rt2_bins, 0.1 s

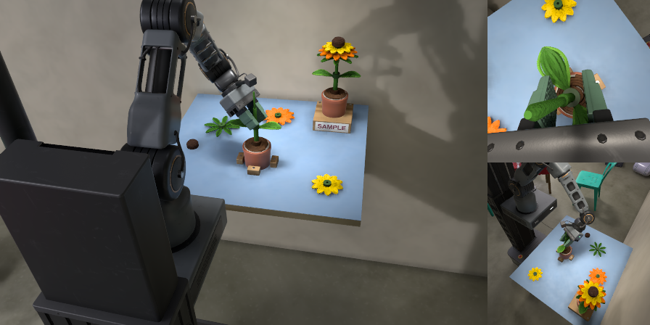R 465 -116 952, -26 -66 -70, -93 38 -1, 32. Base. Camera -589 -400 1668, 75 24 -62, 25 -97 -6

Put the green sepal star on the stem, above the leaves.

0 130 133 133 128 128 128 140 128 128 128
